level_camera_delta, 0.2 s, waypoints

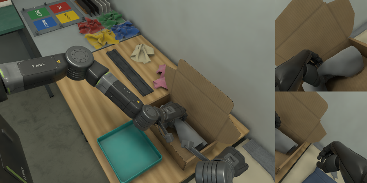R 276 678 268, 13 99 10, 77 -17 61, 4, tips 15 37 125, 21 56 125, 4 56 125, -12 57 122, -27 59 110. L 172 760 489, 28 94 19, -78 34 -53, 33, tips 16 -19 125, 21 -68 126, 4 -67 125, -12 -63 122, -28 -62 109. Base. Camera 841, 0 76 65, 100 0 0

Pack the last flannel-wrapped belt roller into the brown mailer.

R500500500500500500501t500499500i500500500m500501500r500500500l500500500 L495504497499500501485t501477495i499512497m500506498r500503499l500499500 B500500500
